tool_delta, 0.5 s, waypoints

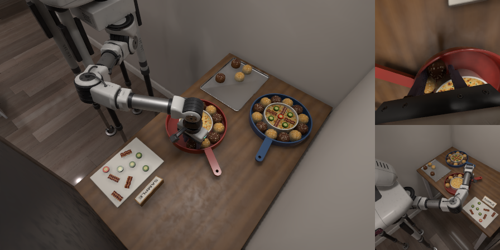R 17 791 420, 1 100 -1, -80 1 60, 52. Camera 830, 0 84 54, 100 0 0

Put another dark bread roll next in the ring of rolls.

R489500467500500498510
